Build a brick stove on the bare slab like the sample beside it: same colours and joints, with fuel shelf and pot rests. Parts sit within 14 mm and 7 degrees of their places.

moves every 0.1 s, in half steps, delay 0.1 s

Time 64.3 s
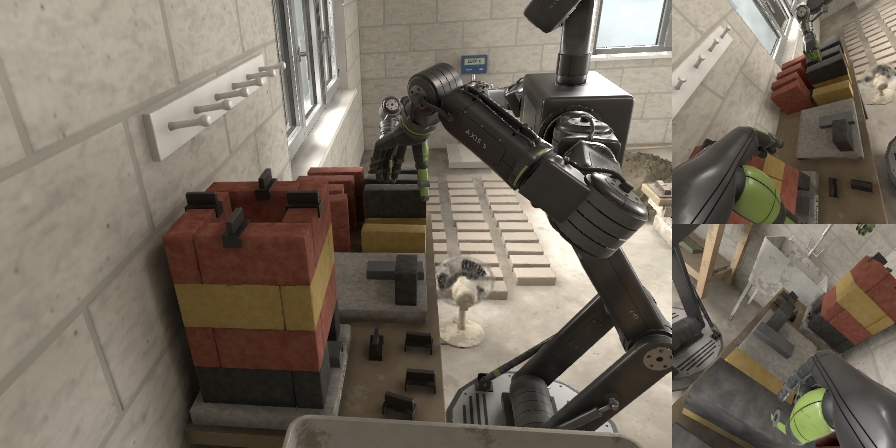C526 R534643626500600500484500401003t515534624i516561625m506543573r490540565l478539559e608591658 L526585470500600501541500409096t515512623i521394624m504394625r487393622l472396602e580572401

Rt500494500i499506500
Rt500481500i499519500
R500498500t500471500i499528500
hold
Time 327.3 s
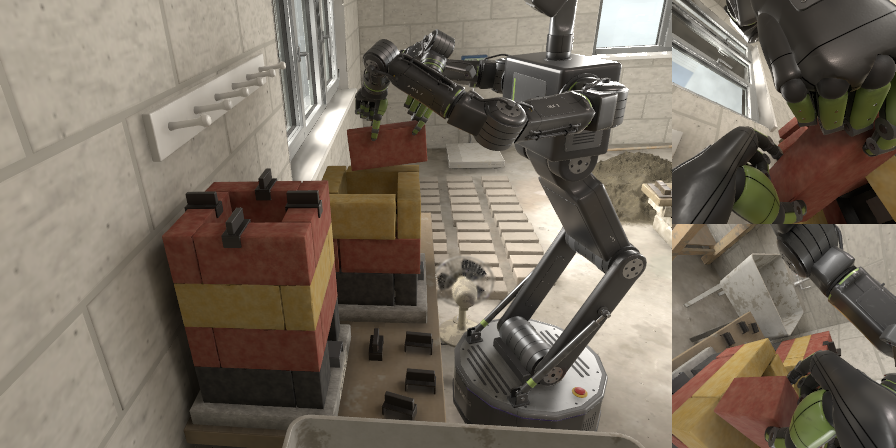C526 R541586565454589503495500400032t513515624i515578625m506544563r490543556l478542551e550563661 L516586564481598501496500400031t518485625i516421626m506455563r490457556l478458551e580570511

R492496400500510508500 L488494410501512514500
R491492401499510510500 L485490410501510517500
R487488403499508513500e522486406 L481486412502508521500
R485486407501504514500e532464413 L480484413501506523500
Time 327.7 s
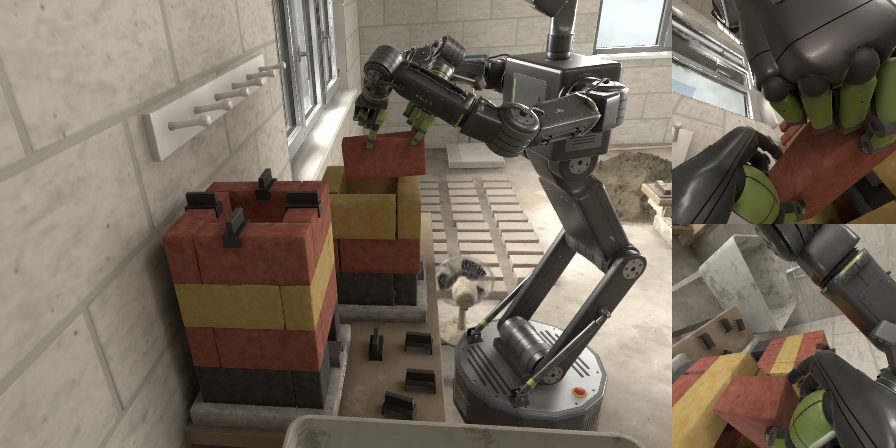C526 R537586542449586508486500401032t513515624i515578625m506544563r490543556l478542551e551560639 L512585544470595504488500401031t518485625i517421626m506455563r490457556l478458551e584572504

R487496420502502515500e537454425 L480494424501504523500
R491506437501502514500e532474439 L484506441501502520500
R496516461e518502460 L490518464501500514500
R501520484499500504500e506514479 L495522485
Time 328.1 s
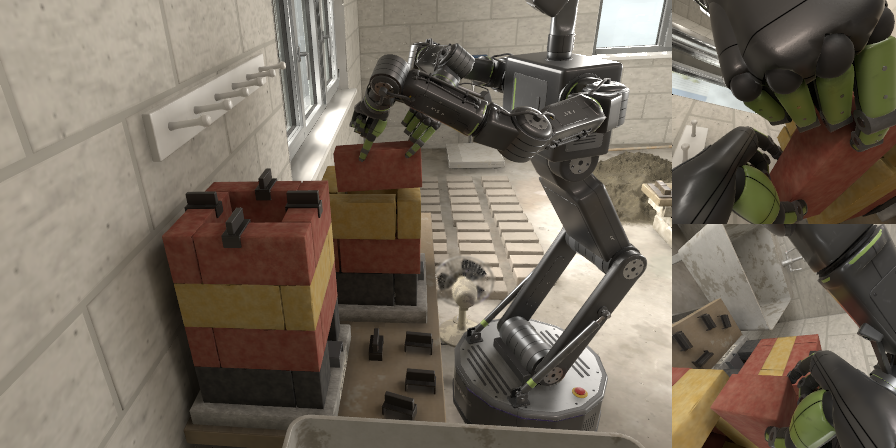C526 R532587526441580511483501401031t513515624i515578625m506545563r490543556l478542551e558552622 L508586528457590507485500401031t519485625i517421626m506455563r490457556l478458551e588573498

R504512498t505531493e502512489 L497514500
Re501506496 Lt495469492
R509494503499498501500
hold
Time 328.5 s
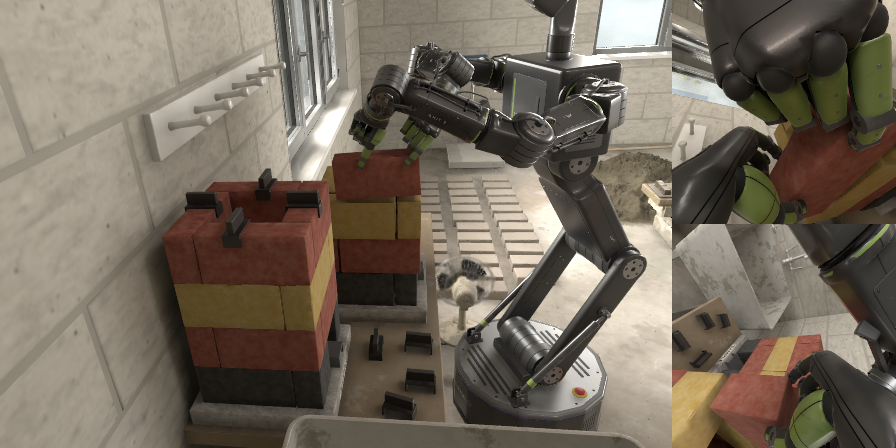C526 R531590525441580510483500401032t513515625i515578625m506544563r490543556l478542551e559554620 L507589527456590507485500401031t519485625i517421626m506455563r490457556l478458551e589575497

R510496501 L503496503
R509500503500500503500 L503498506499502504500
R509502505499500504500t505531492 L502500510497502506500
R509504508496502504500 L502500510497502506500
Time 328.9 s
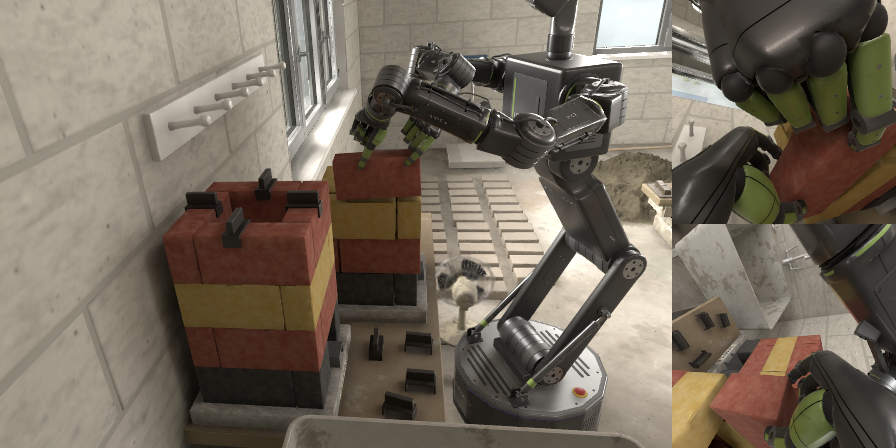C526 R532591525440579510483500401032t514515625i515578625m506544563r490543556l478542551e559554620 L507590527455589507484499401031t518485625i517421626m506455563r490457556l478458551e589575497

R509504508496502504500 L502500510497502506500
R510504507497500506500 L503500508497500506500
R510504507497500506500 L503500508497500506500
R510504504 L502502507
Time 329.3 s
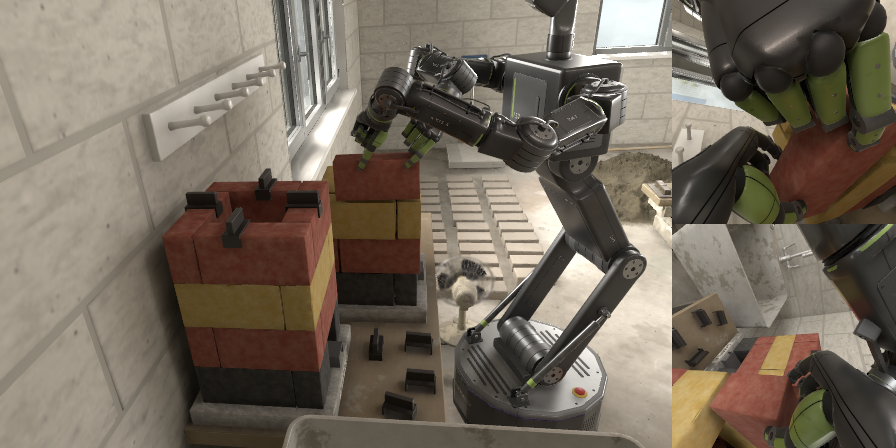C526 R532593526437577509482497402032t514515625i515578625m506544563r490543556l478542551e558555621 L507591529452588506483497401031t518485625i517421626m506455563r490457556l478458551e590577496

R509504503 L500504506
R509506503 L500506503499500501500
R509508503 L500508503
R504488504500500500500t507531492 L504490504
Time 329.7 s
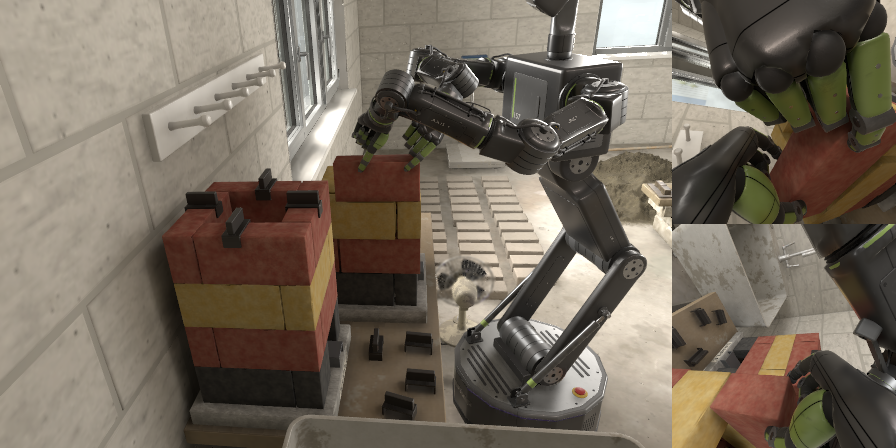C526 R532594526436576509482496402031t513515624i515579625m506544563r490543556l478542551e558556621 L508592529451587506483497402031t518485625i517422625m506455563r490457556l478458551e591578495

R504488504 L502488504
hold
hold
hold
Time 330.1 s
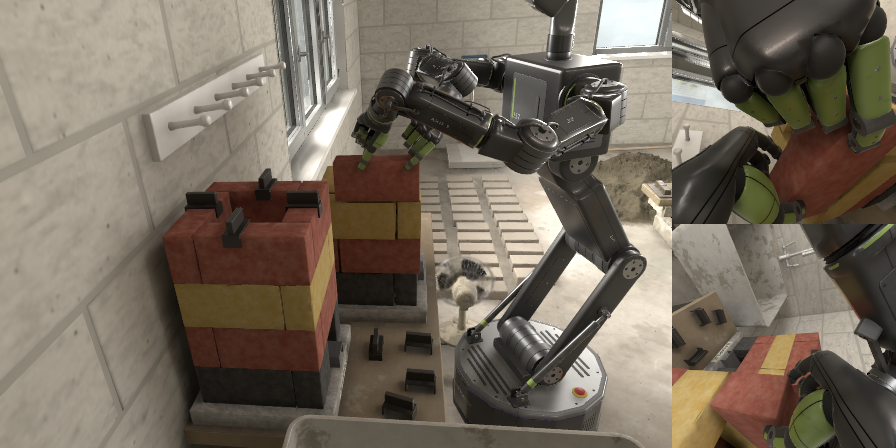C526 R532594526437577509482497402031t515515625i516579626m506545563r490543556l478542551e558556621 L508592529452587505483497402031t517485625i517421625m506455563r490457556l478458551e590578495

hold
R507490504 L507490504500500500500
hold
R504492504
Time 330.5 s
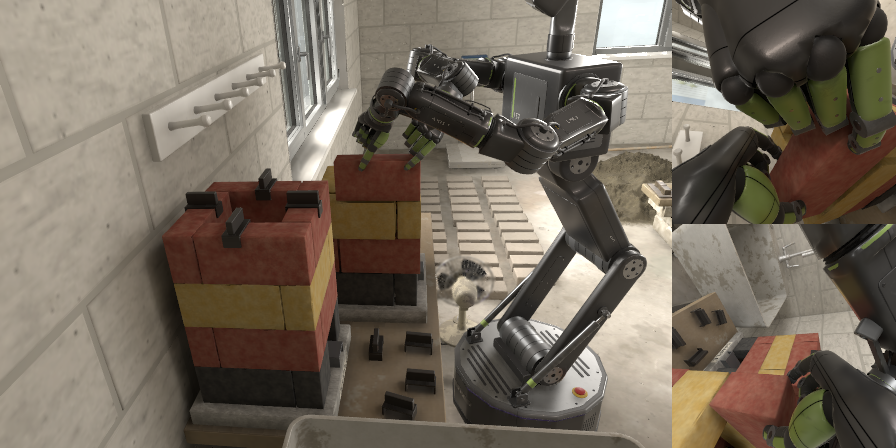C526 R532593526437577509482497402031t516515625i516579626m506544563r490543556l478542551e558556621 L508592529452588506483497402031t517485625i517421625m506455563r490457556l478458551e591578495

hold
R502500504t503525495i502475495 L500498503t497475494i502526494
Rt501510499i500490499 Lt498490499i500510499
R503498506t500499500i500501500 Lt500501500i500499500
Rt500497500i500503500 Lt500503500i500497500
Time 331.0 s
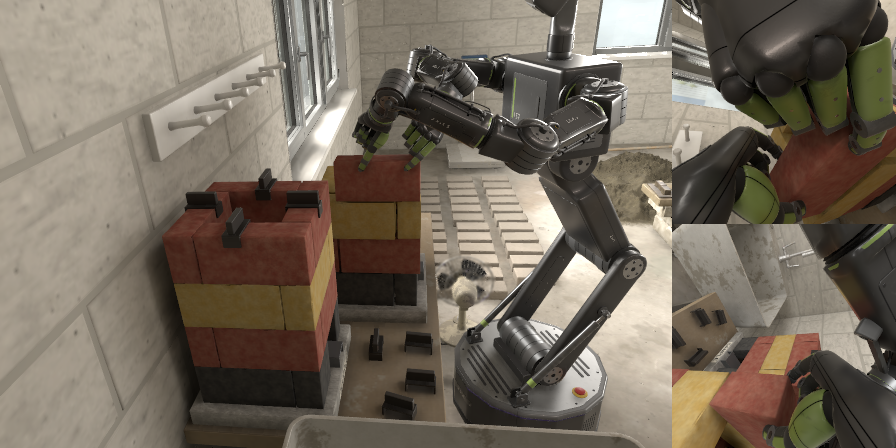C526 R532594526437577509482497402032t516515625i516579626m506544563r490543556l478542551e558556621 L508592529452588506483497402032t517485625i518421626m506455563r490457556l478458551e591578495

Rt500495500i500504500 Lt500504500i500495500
Rt500490500i500507500m500499505r500500503l500499501 L503504506t499509500i499491500m500501504r500501504l500501501
Rt500493500i500507500m500499507r500497506l501498505 Lt498508500i498495500m500502507l501502505
Rt499496500m500499507r500498504l500498504 Lt498505500m500502507r500503504l500501504
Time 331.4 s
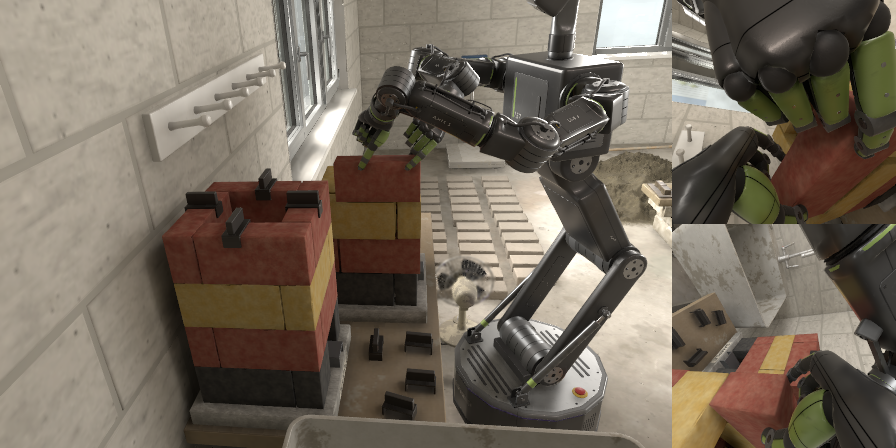C526 R533593526436577509482496402040t516510625i515586626m506544564r490543556l478542551e558556621 L508591529451587506483497402041t517491625i517415626m506456564r490457557l478458551e590578495

Rt499500500i499499500m500500506r500498506l501499506 L501500501t499499500m500500506r500501505l500501503
Rm500500504r500499505l500499504 L499484501499500501500m500499504r500501505l501502503
Ri500497500m500500503l501499504 L497462503t500497500m500499503l501502503
Rl500500502 L503434503500498500500
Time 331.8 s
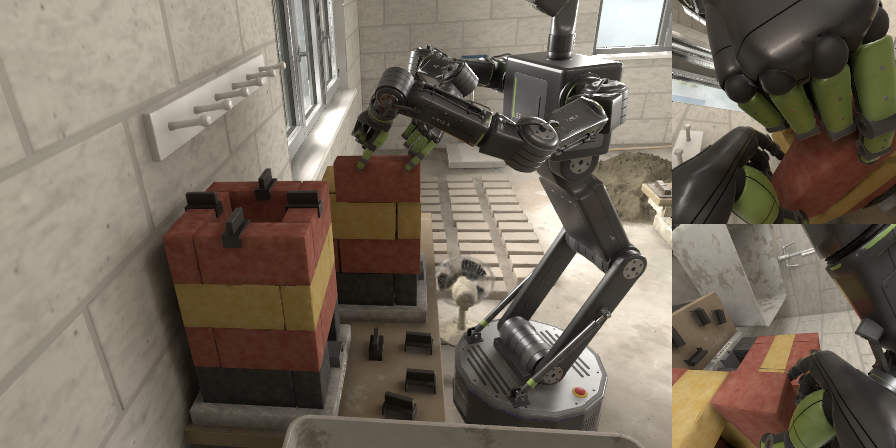C526 R532593526436577509482497402045t515506625i515588626m506543573r490540564l479539557e558556621 L508590529451587505483496402045t515495625i515413626m506457572r490460563l479461556e590577496

L513414501500494497500m500500501r500500501
L537412496500488494500l500500501
L559422489500480489500
L570428483499472486500l500499501
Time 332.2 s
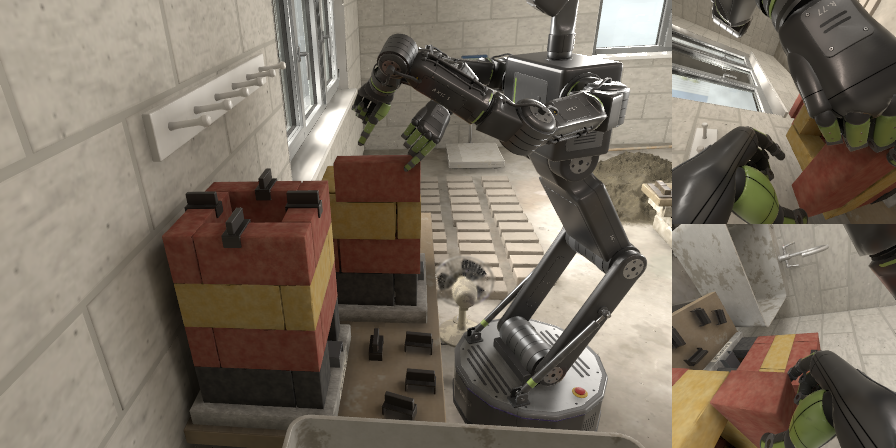C526 R532593526436577509482497402044t515506625i515587626m506543574r490540566l478539559e558556621 L511574528453588503487497401043t515493625i515413626m506457574r490460565l479462558e589568497

L570430483501468484500e533468471
L569432485502468483500l500499501e532464475
L569432488502470483500e529462481
L569434488504470484500
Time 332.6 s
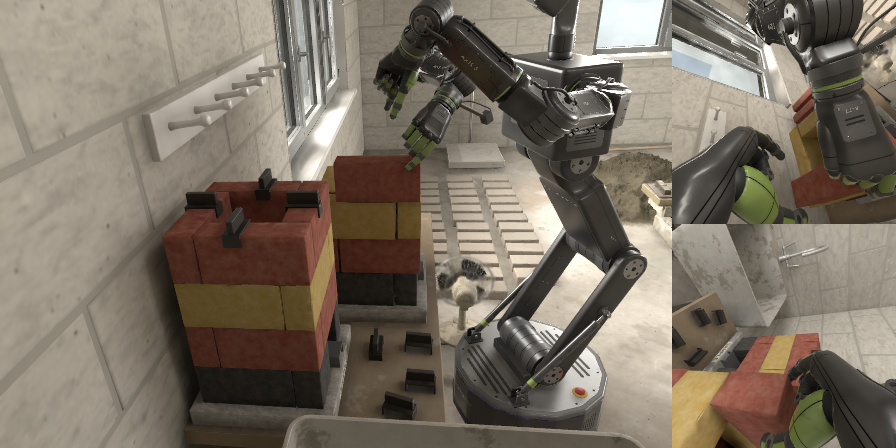C526 R532593526436577509482497402044t515506625i515587626m506543574r490540566l478539559e558556621 L526560523464593494510497401043t515493625i515413626m506457574r490460566l479461559e597562490

L570436483505468483500
L574452482507468484500
L580476482505470486500
L584500480507470487500
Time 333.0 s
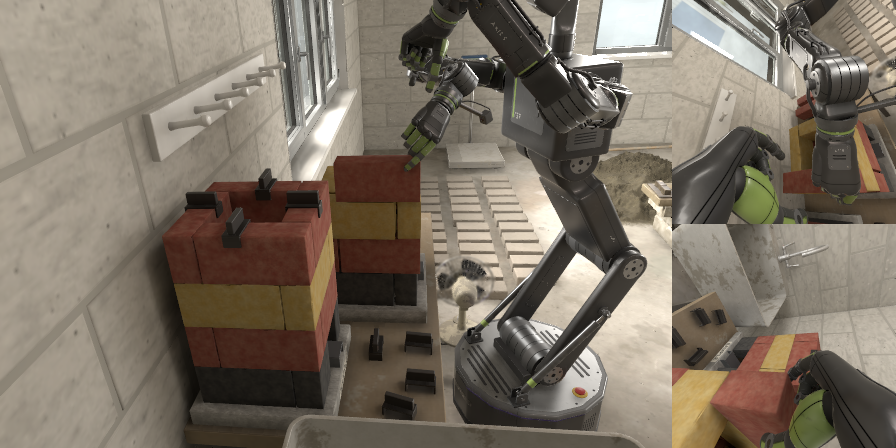C526 R532593526436577509482497402044t515506625i515587626m506543574r490540566l478539559e558556621 L542548519477597490533498406043t515493625i515413626m506457574r490460566l479461560e604555485

L588512478508470486500
L590518477509470484500
L590518477511470485500e579522459
L581522480511470488500
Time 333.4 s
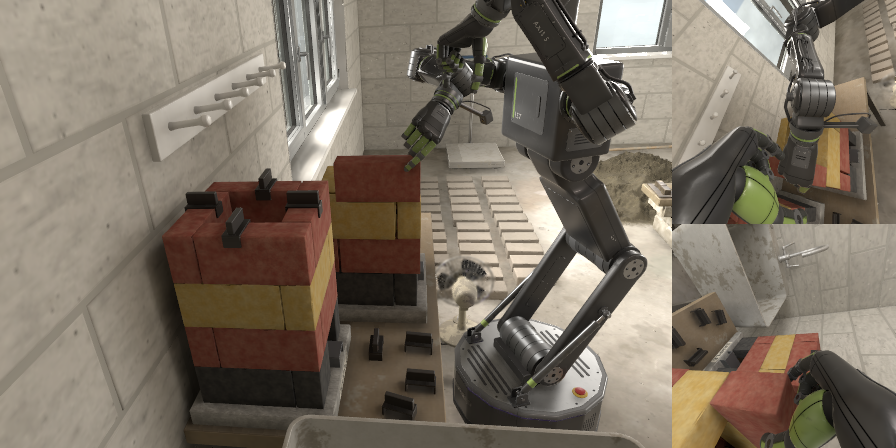C526 R532593526436577509482497402044t515506625i515587626m506543574r490540566l478539559e558556621 L562550514489599491554499416043t515493625i515413626m506457574r490460566l479461560e617560476

L573526483510472490500
L548546490508478491500
L521564495507484493500
L506562500504490496500
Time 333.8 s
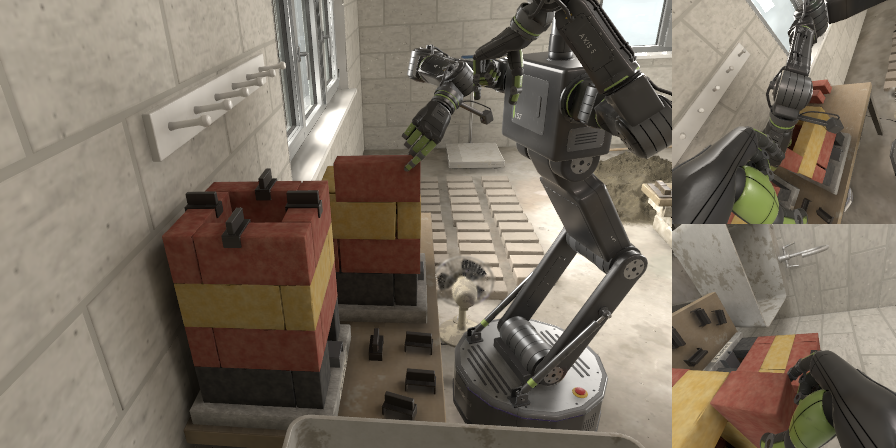C526 R532593526436577509482497402044t515506625i515587626m506543574r490540566l478539559e558556621 L577558510498600497570500429043t515493625i515413626m506457574r490460566l479461560e634565469

R500496503 L500546503
R503480503 L500524503
R503462506 L503506503
R491456524
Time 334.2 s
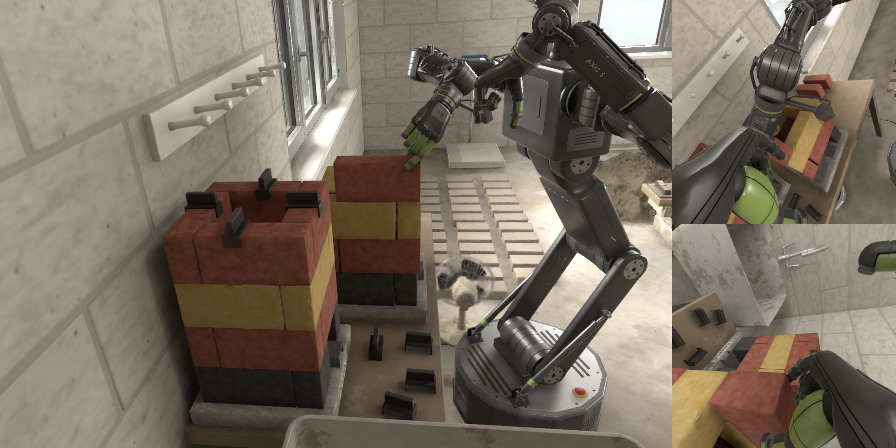C526 R532592526436577509482497402044t515506625i515587626m506543574r490540566l478539559e558556621 L577569510500600499573500432043t515493625i515413626m506457574r490460566l479461560e642570468

R473460549
R457474572500496500500
R445484588500494503500e475498586
R441490596500492503500e478502594
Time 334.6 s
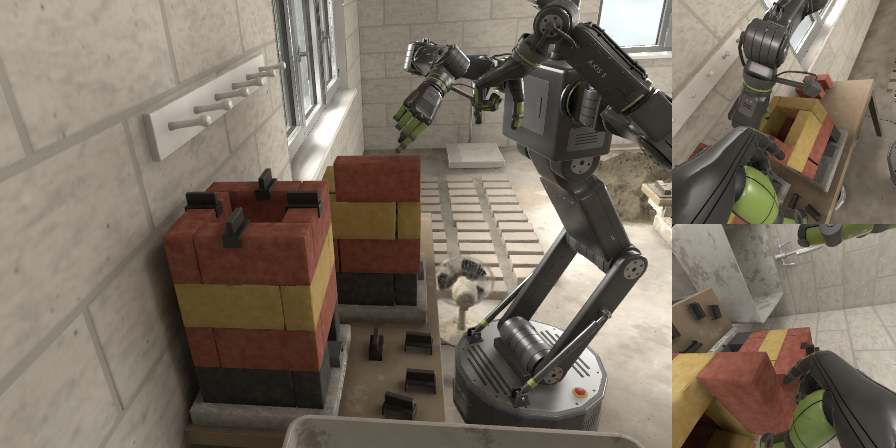C526 R527584535436577509483497402044t515506625i515587626m506543574r490540566l478539559e555553631 L578569509500600499573500432043t515493625i515413626m506457574r490460566l479461560e642570468

R441492596500490503500e482510593
R443494594501490501500e489512591
R443494594502490504500
R443502594502490504500
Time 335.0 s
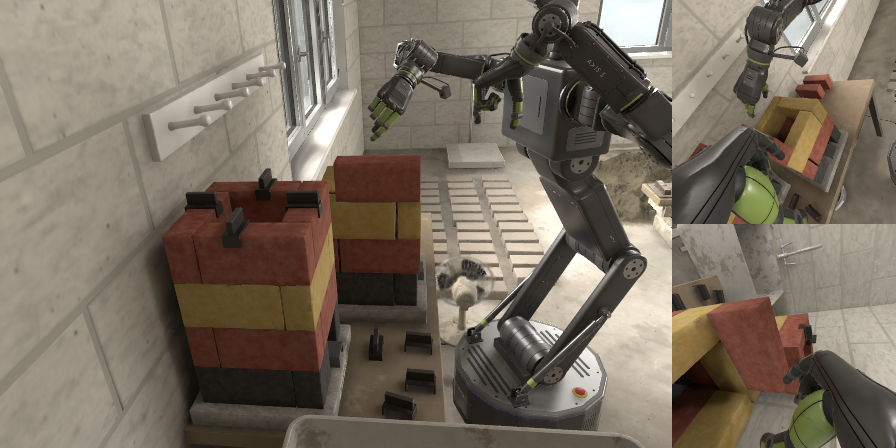C526 R513583555435575504490497401044t515506625i515587626m506543574r490540566l478539559e551554652 L577569510500600499573500432043t515493625i515413626m506457574r490460566l479461560e643570468

R444512593500490503500
R445528591500490503500
R447540587502490504500
R448550583502490504500e512534560
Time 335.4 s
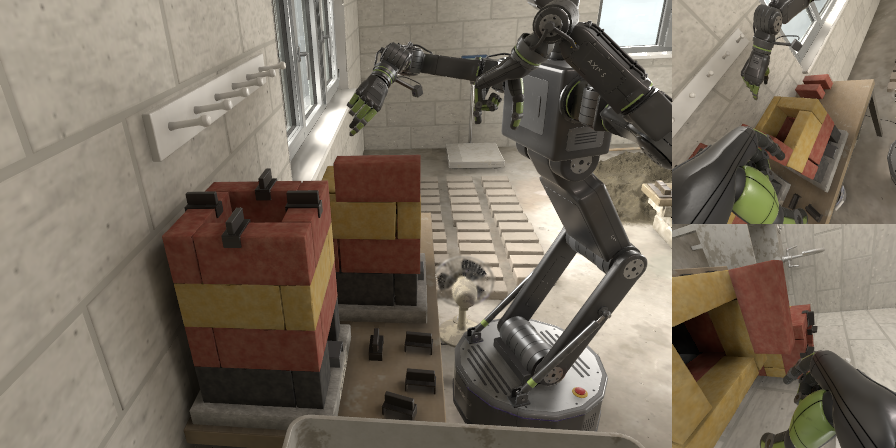C526 R501586575432574499498497400044t515506625i515587626m506543574r490540566l478539559e552561672 L577569510500600499573500432043t515493625i515413626m506457574r490460566l479461560e643570468

R451556580500490503500
R452560581500490503500
R453560580502490504500
R452560578502490504500
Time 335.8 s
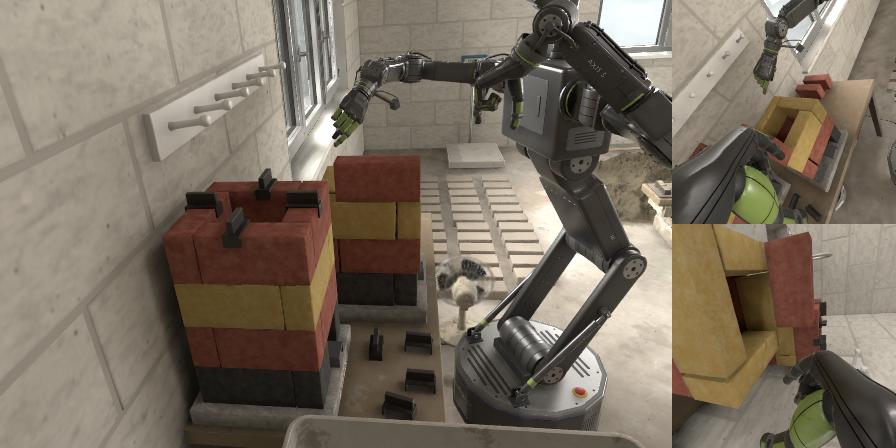C526 R490599592431572494506498400044t515506625i515587626m506543574r490540566l478539559e555569685 L577569510500600499573500432043t515493625i515413626m506457574r490460566l479461560e643570468

R452562578500488503500
R455566575500488503500
R457570569500490506500
R468580555502492504500e507544504
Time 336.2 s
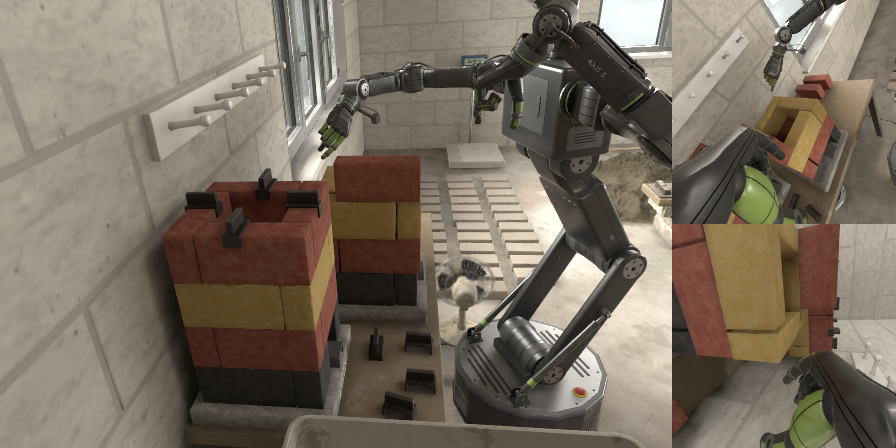C526 R479613609431571489515498401044t515506625i515587626m506543574r490540566l478539559e559580692 L577569510500600499573500432043t515493625i515413626m506457574r490460566l479461560e643570468

R477586539502494504500
R489574520
R497552509 L501498501
R501526501
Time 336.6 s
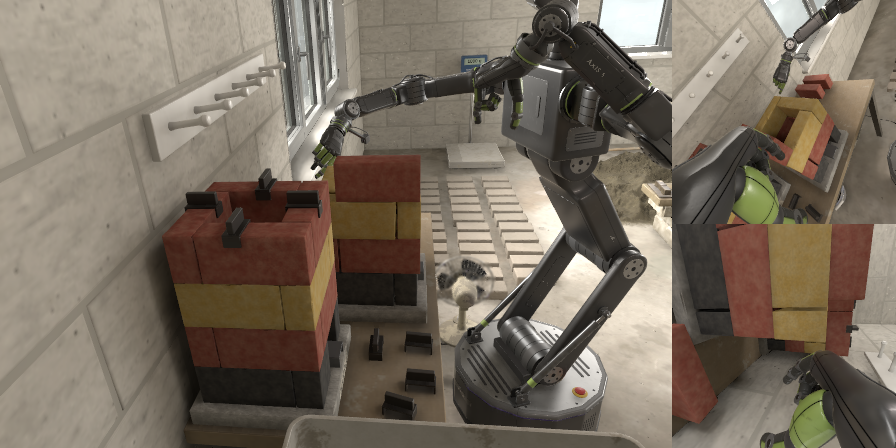C526 R473631618430570486519499402044t515506625i515587626m506543574r490540566l478539559e560590692 L577569510500600499573500432043t515493625i515413626m506457574r490460566l479461560e643570468

R503506500500500500500
hold
hold
R501498501
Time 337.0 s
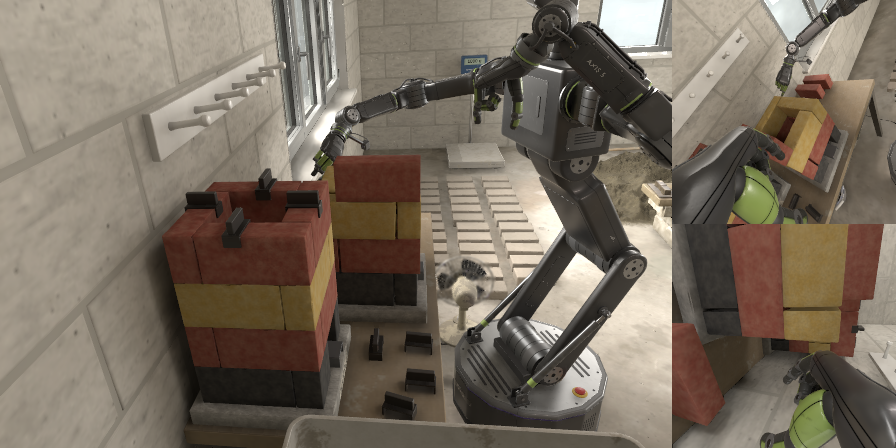C526 R473635618430569486519499402044t515506625i515587626m506543574r490540566l478539559e561592692 L577569510500600499573500432043t515493625i515413626m506457574r490460566l479461560e643570468

hold
L503498503
L502498504
hold
L503498503
hold
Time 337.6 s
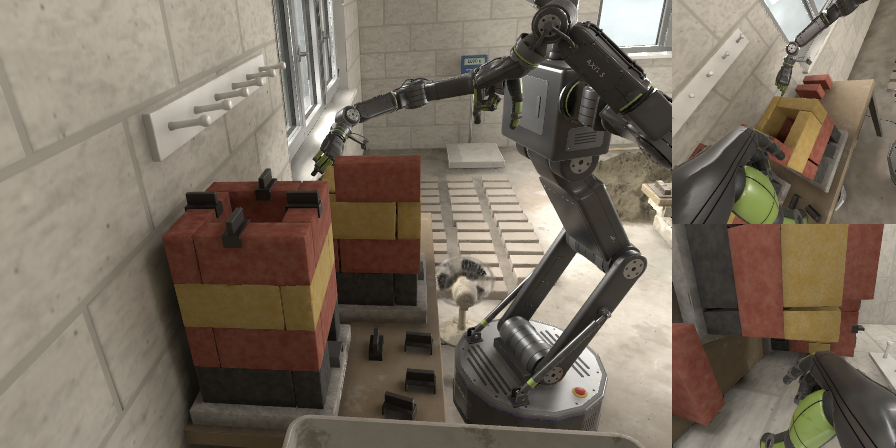C526 R473635618430570486519499402044t515506625i515587626m506543574r490540566l478539559e561592692 L577569510500600499573500432043t515493625i515413626m506457574r490460566l479461560e643570468

hold
B499500497
B496501485
B491502468
B486503453
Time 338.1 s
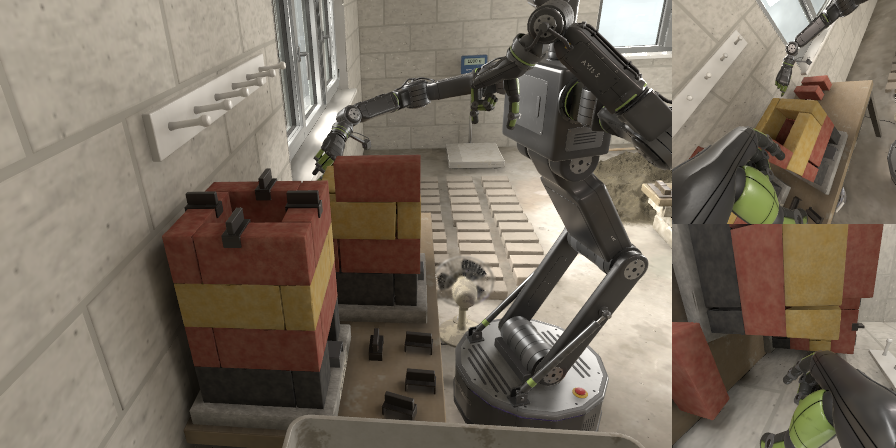C526 R475635623429570488516500401044t515506625i515587626m506543574r490540566l478539559e563592693 L575569512500600499571500429043t515493625i515413626m506457574r490460566l479461560e641570468

B482504442
B480505435
B481505435
B482504439
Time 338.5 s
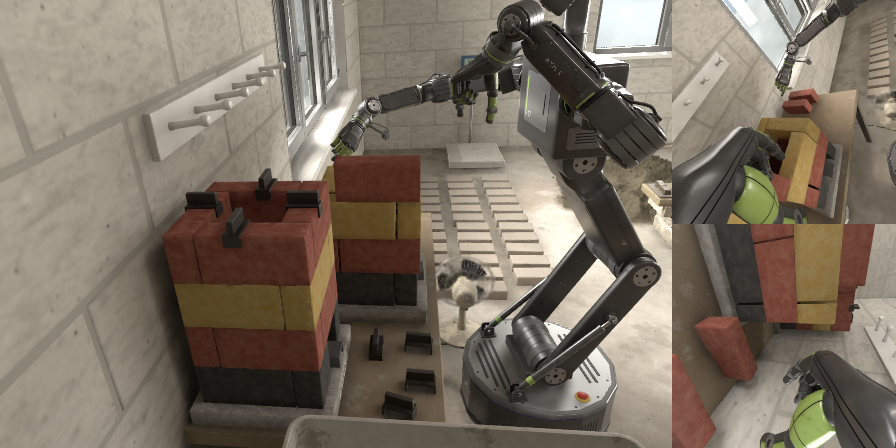C526 R490634654428569501498499400044t515506625i515587626m506543574r490540566l478539559e587592706 L569568527499600499557500418043t515493625i515413626m506457574r490460566l479461560e626570470

B485504449
B489503462
B494502478
hold
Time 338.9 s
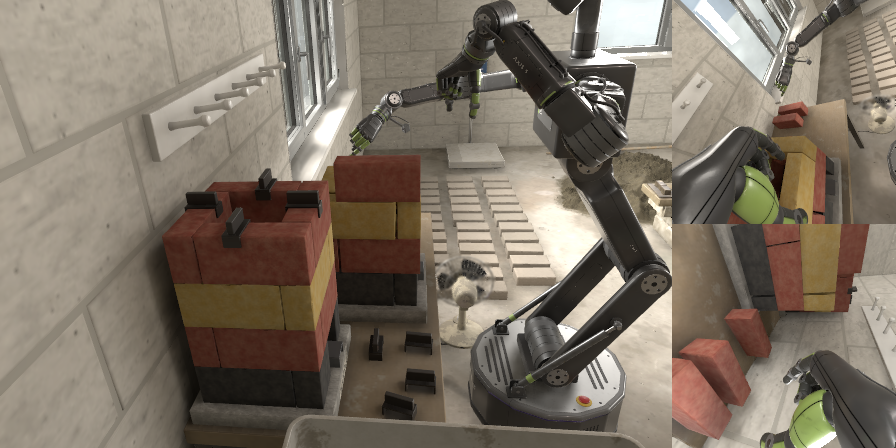C526 R505635676429569511484499401044t515506625i515587626m506543574r490540566l478539559e611592714 L565569539500600499545500411043t515493625i515413626m506457574r490460566l479461560e612570476

hold
L501498501
hold
hold
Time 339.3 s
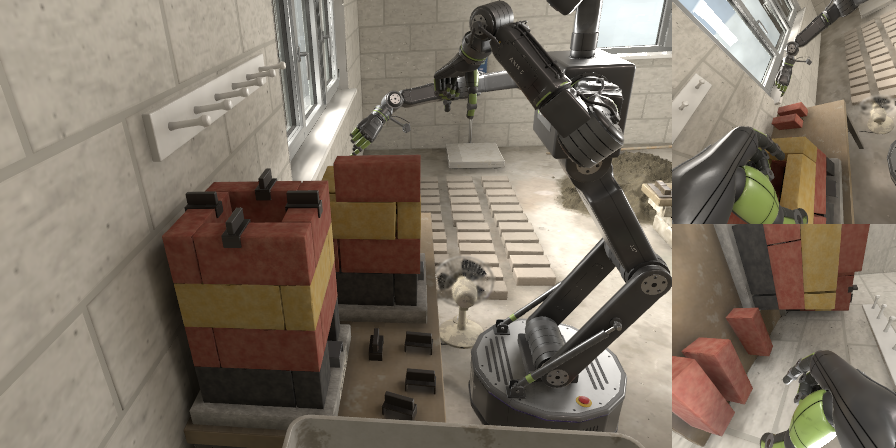C526 R505635676429570511484499401044t515506625i515587626m506543574r490540566l478539559e613592714 L564569539500600499545500410043t515493625i515413626m506457574r490460566l479461560e611570476

hold
R503506500e497510497 L503506500e496508502
R500524500e497526497 L501524501e496524502
R500540500e497542497 L501540501e496540502
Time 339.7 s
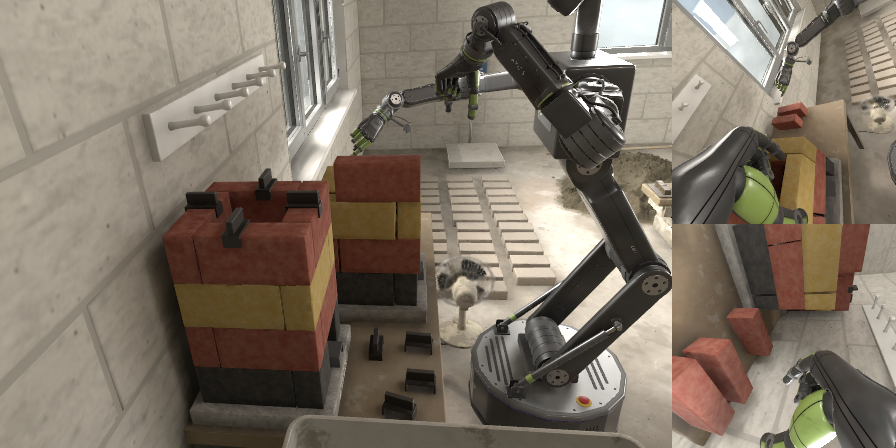C526 R505636676429569511484499401044t515506625i515587626m506543574r490540566l478539559e613592714 L565570539499600499544500410043t515493625i515413626m506457574r490460566l479461560e611571476

R503546500e499548499 L501546501e499546501
R504548501e500550497 L503548500e500548500
R504544501e500546497 L503544500e501542499
R501532501e497536497 L503534500e499536501
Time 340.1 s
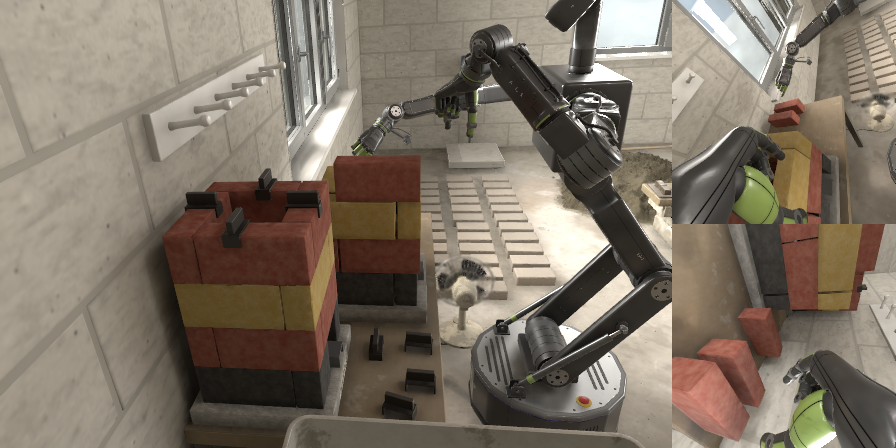C526 R505647676429570511484500401044t515506625i515587626m506543574r490540566l478539559e613602714 L565581539500600499544500410043t515493625i515413626m506457574r490460566l479461560e612580476

R501518499e497526500 L501518501e490528505
hold
hold
L504496501
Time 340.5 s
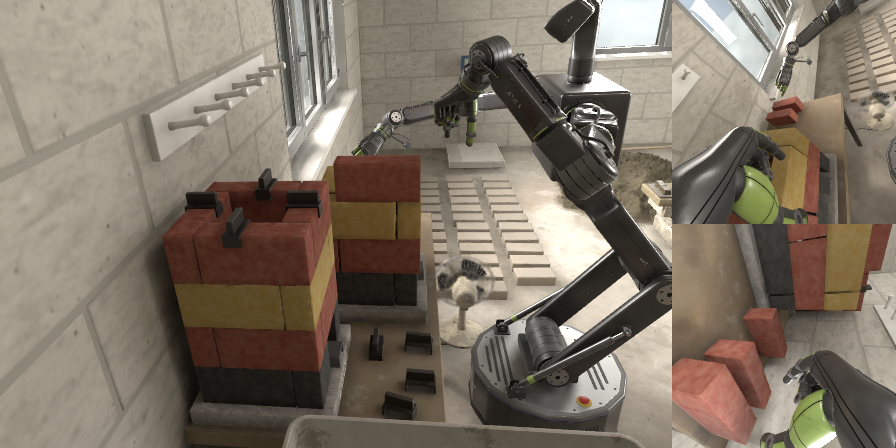C526 R505651676429569511484500401044t515506625i515587626m506543574r490540566l478539559e613608714 L565585539500600499545500410043t515493625i515413626m506457574r490460566l479461560e611586476

hold
Rt500499500i500501500
R501508501t500502500i500499500
R503524500t500509500i500492500m500500498r500500498l501500499
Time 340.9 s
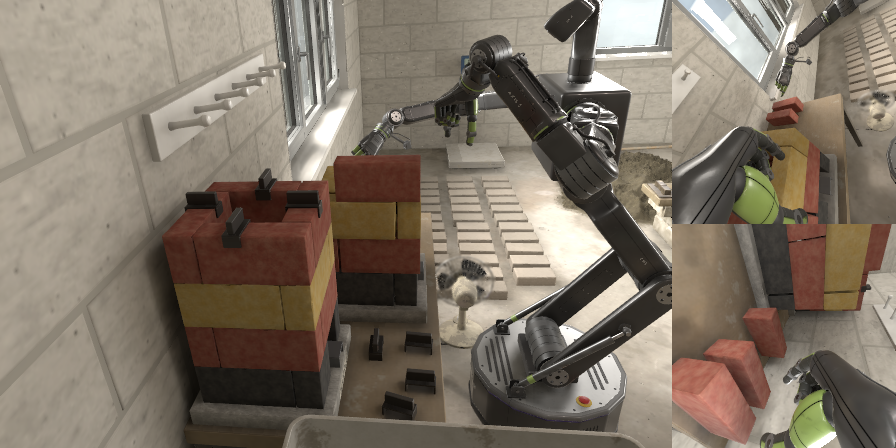C526 R505651676429569511484500401044t515506625i515587626m506543574r490540566l478539559e613608714 L565585539500600499545500410043t515493625i515413626m506457574r490460566l479461560e611586476

R504544498t500503500i500497500m500501500r499500500l501500500
R504560498t501511499i501489499m500500498r500501498l500500498
R506558500t500496500i500504500m500500501r500500501l500500501
R506544500m500500501
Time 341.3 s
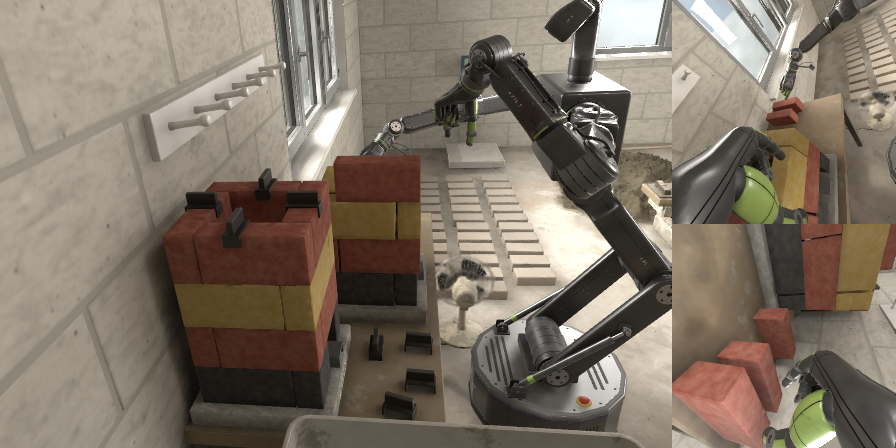C526 R505662675429570511484500401032t515514624i516579625m506544573r490540564l479539558e613613713 L565585539500600499545500410043t515493625i515413626m506457574r490460566l479461560e611586476

R504526498i499507500
Rr500500501
hold
hold
R501500501
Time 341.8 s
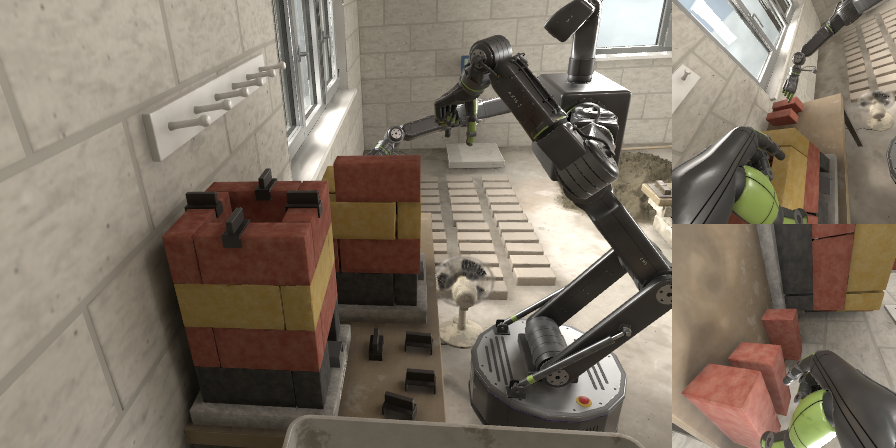C526 R506667675429569511484500401042t515508625i515586626m506544574r490540566l479539560e613617711 L565585539500600499545500410043t515493625i515413626m506457574r490460566l479461560e611586476

R501510501
R503524500
R503538500e495516487
R501544499
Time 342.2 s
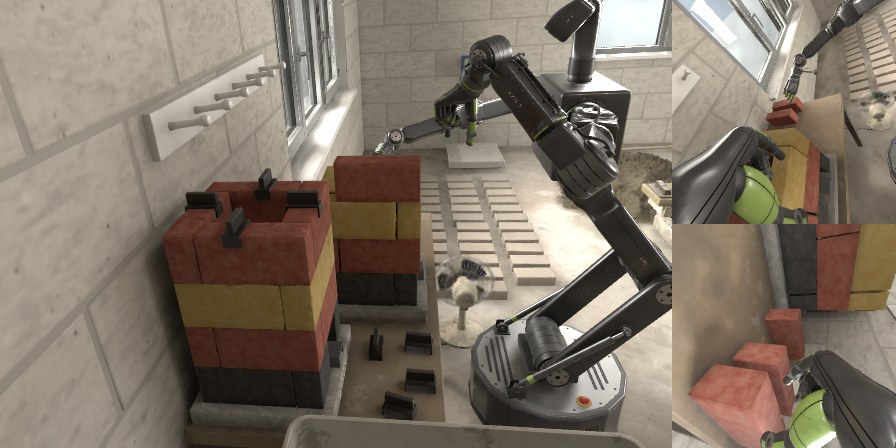C526 R506670675429570511484500401042t515508625i515586625m506544574r490540566l479539560e613619710 L565585539500600499545500410043t515493625i515413626m506457574r490460566l479461560e611586476

R503540500
R503530500
R503514500
hold
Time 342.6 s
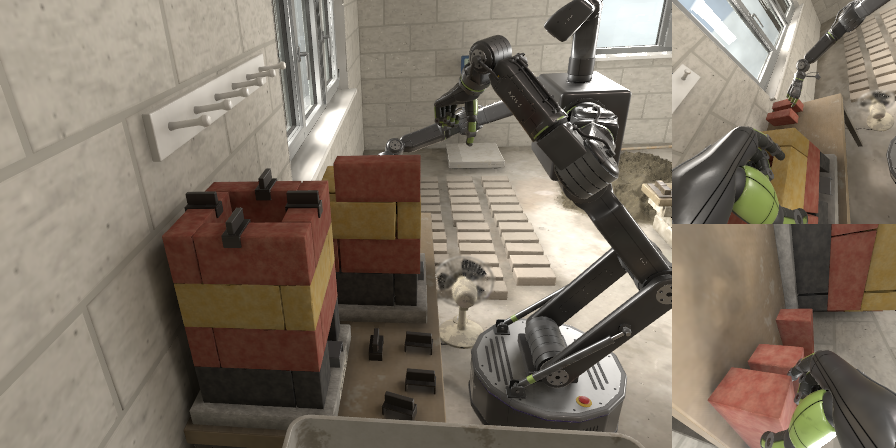C526 R506678675429570511484500401042t515508625i515586625m506544574r490540566l479539560e613623707 L565585539500600499544500410043t515493625i515413626m506457574r490460566l479461560e611586476

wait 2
Rt500504500i500496500
hold
Ri500495500
Rt500503500i500495500
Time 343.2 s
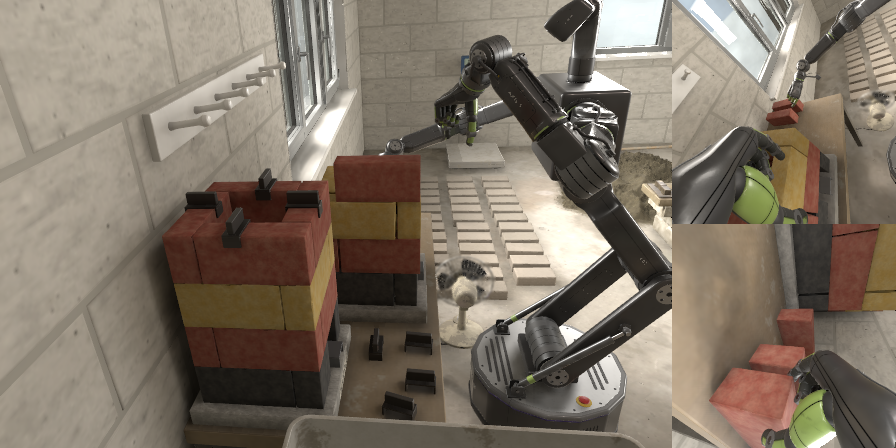C526 R506679675429570511484500401037t515511625i515582625m506544574r490540566l479539560e613623707 L565585539500600499545500410043t515493625i515413626m506457574r490460566l479461560e611586476

Ri500495500
Rt500503500i500501500
Rt500503500
Rt500499500i500499500
Rt500510499i501487499m500500499r500500499l500500499
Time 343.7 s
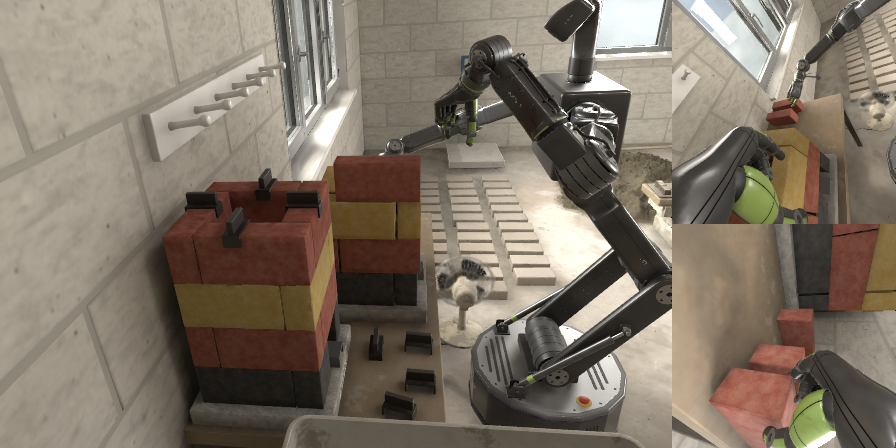C526 R506679675429569511484500401034t515514625i515582626m506544574r490540566l479539560e613623707 L565585539500600499545500410043t515493625i515413626m506457574r490460566l479461560e611586476

Rt501521496i502476496m500500497r500500497l500500497
Rt502530493i503468492l501500497
R501492501m500500497r500500497
R504488501t502530493i504468492m500500497r500500497l501501498
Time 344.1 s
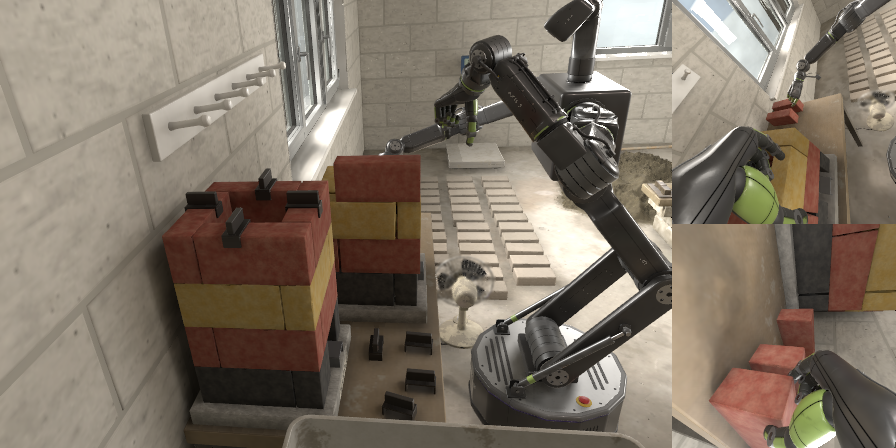C526 R506679675429570511484500401031t515516624i514579625m506544571r490540563l479539557e613623707 L565585539500600499545500410043t515493625i515413626m506457574r490460566l479461560e611586476

R517484499t503530492m500500497l500500498
R534484496500502500500m500500497r500500497l500500498
R553484490499502499500m500500497r500500497l500500498
R569484485498500496500
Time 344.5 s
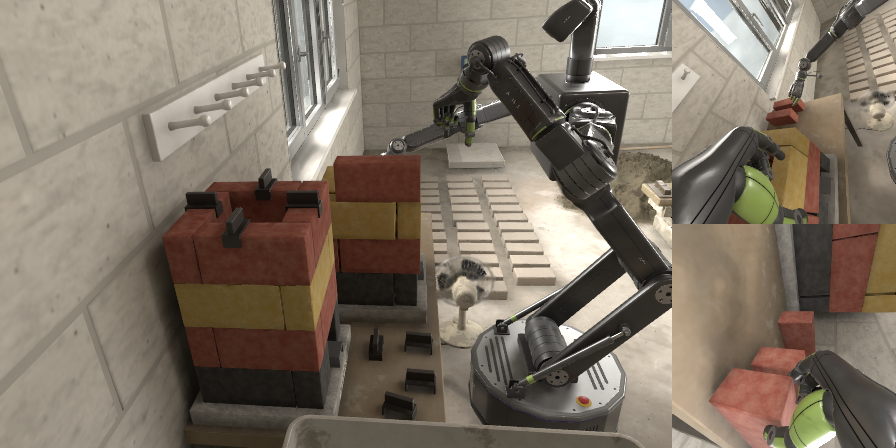C526 R510678675430570512483500401031t515515625i514579625m506544568r490540560l479540555e615622710 L564585539500600499545500410043t515493625i515413626m506457574r490460566l479461560e611586476

R576484483498500493500t502531492m500500497r500501497l500501498e534464543
R577484482497502492500
R576484480497502492500
R573484480497502492500m500501498r499501499l500501499
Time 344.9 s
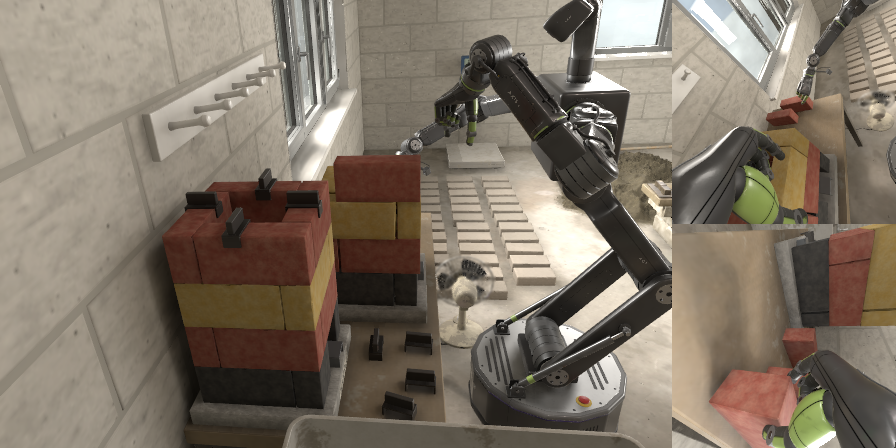C526 R525678672434574512482500402031t516515625i515579625m506544564r490541557l479541552e622616719 L565585539500600499545500410043t515493625i515413626m506457574r490460566l479461560e611586476

R573484480497502492500
R574484479497502494500
R574486479498502496500t500531492r500502499l500501499
R574486479498502496500
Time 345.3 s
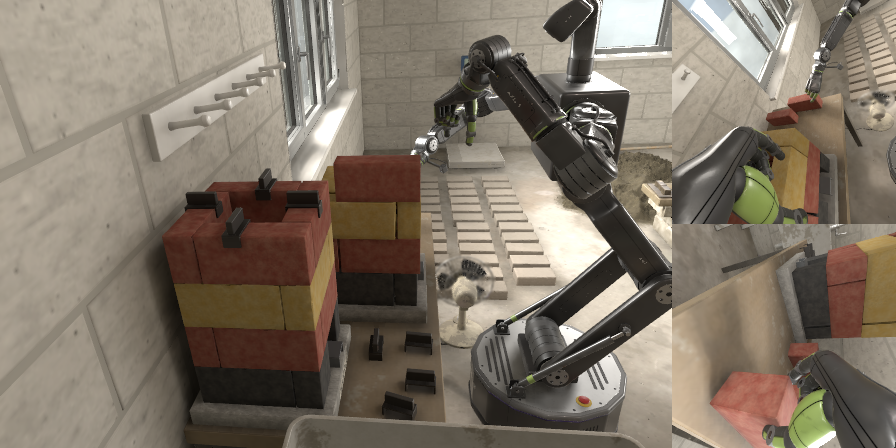C526 R541678668439578512481500402032t516515625i515579625m506545563r490541557l478542552e630611725 L565585539500600499545500410043t515493625i515413626m506457574r490460566l479461560e611586476

R570486480498502496500
R566488482
R556486484499500499500
R542486487
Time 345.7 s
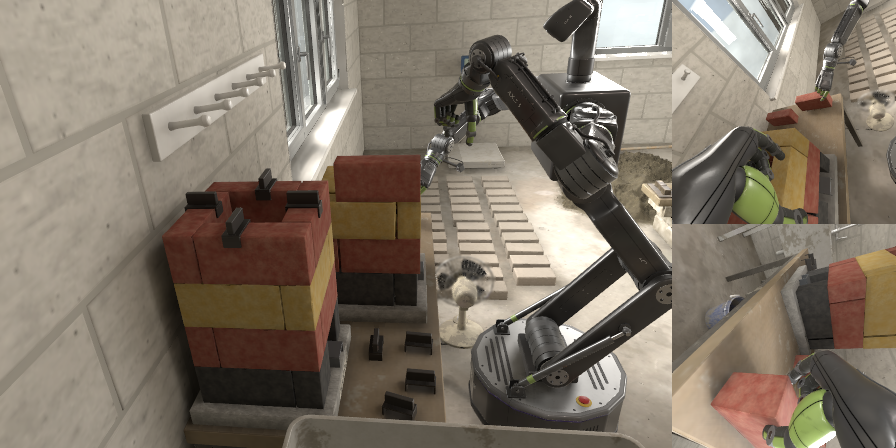C526 R555678665441580513480501402032t516515625i515579625m506545563r490543556l478542551e639611728 L565585539500600499545500410043t515493625i515413626m506457574r490460566l479461560e611586476

R522488491
hold
hold
R503490497
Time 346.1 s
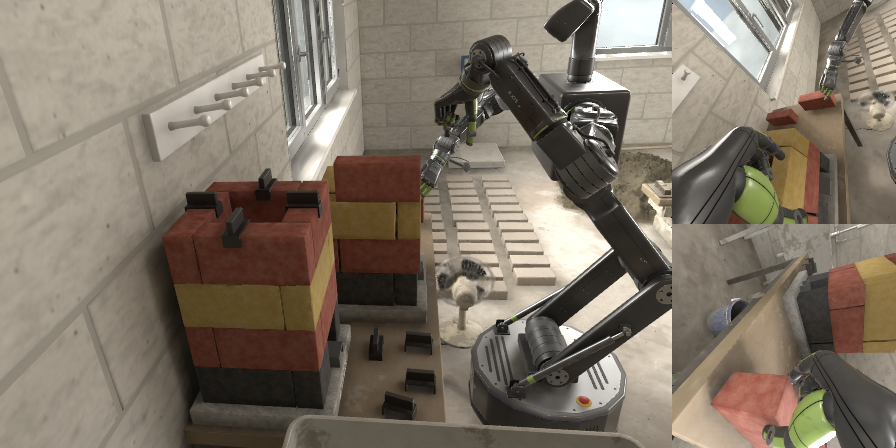C526 R558678664441580512480500402032t516515625i515579625m506545563r490543556l478542551e642611729 L565585539500600499545500410043t515493625i515413626m506457574r490460566l479461560e611586476

L500500503t500501500i500499500
L498508517t500496500i500504500l500500499
L494518536500502500500t500499500i500501500l501500500
L489532558499504501500t500495500i500506500l500500499
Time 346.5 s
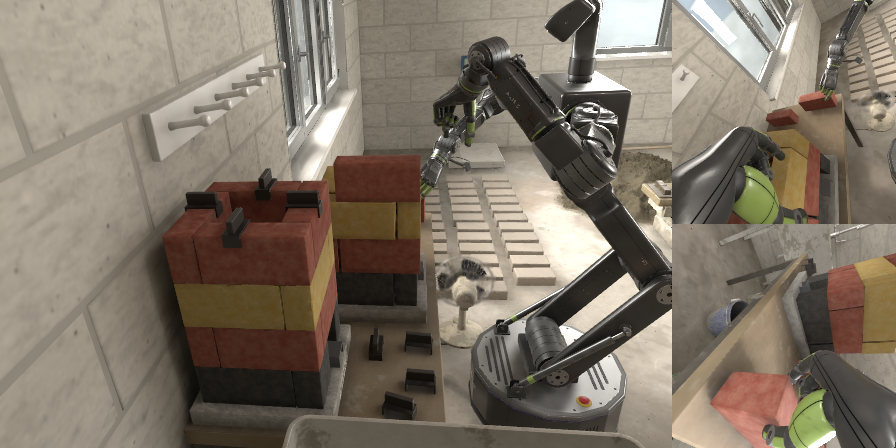C526 R559677663441580512480500402032t517515625i515579625m506545563r490543556l478542551e642611729 L564586541499600499544500410041t515492625i515415626m506457574r490460566l479461559e610586476

L484542578499506504500t500502500i500499500l500500501
Rt498531492 L483546588497510509500t500496500i500505500m500500499l500500499
L483548591496514510500t500502500i500497500m500500501l500500501
L485548590496516510500
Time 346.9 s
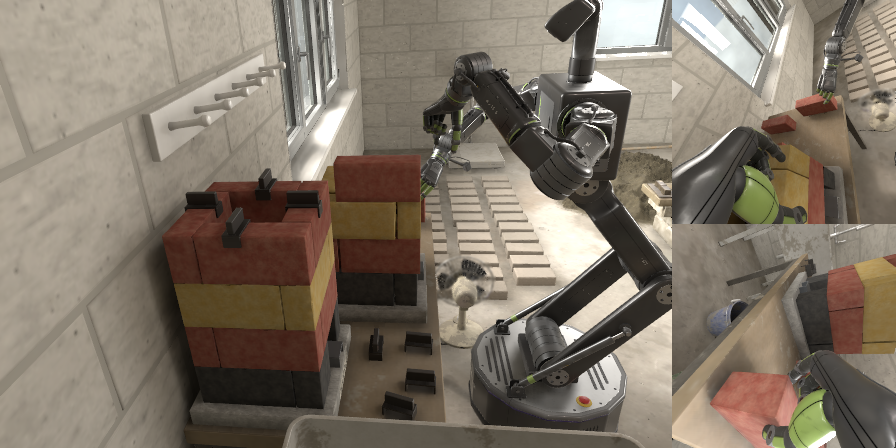C526 R559677663441580512480500402032t516515625i515579625m506545563r490543556l478542551e642611729 L560596558495600497539499408038t515490625i515418626m506457574r490460566l479461559e601588482

L485548590498516511500m500500501
L483548588498516511500e449512549
L483550588498516511500
L483548588499516513500
